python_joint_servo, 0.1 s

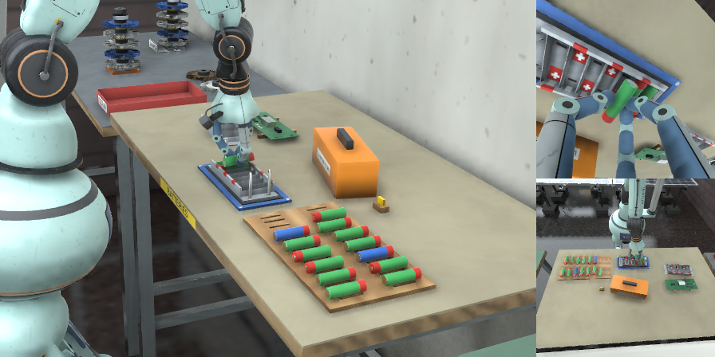R joints 0 18 133 29 19 -117, 360 39 57, 9 16 -98, 0 99 16, 10, tips 0 -24 146, 5 5 147, -7 5 146. Torso joints 289. Base. Camera -205 -1324 629, 39 83 -39, 91 -42 2
arm.servo_j([0.001, 0.315, 2.317, 0.500, 0.334, -2.039])
arm.gripper.move(0.010)
arm.move_thumb(0.000, -0.024, 0.146)
arm.move_index(0.005, 0.005, 0.147)
arm.move_middle(-0.007, 0.005, 0.146)
torso.move(0.289)
base.move(0.000, 0.000, 0.000)

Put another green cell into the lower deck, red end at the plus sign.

arm.servo_j([-0.008, 0.335, 2.318, 0.502, 0.322, -2.045])
arm.gripper.move(0.001)
arm.move_thumb(0.000, -0.012, 0.141)
arm.move_index(-0.009, -0.005, 0.137)
arm.move_middle(0.006, -0.004, 0.138)
